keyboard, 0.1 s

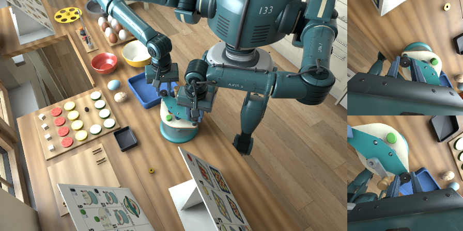R -57 718 643, 0 100 0, -100 0 -9, 28. L 52 718 526, 0 100 0, -95 0 30, 29. Base. Camera 869, -2 80 60, 100 3 0

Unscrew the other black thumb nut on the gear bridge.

R> e11 z8 L> s1 e11 z13
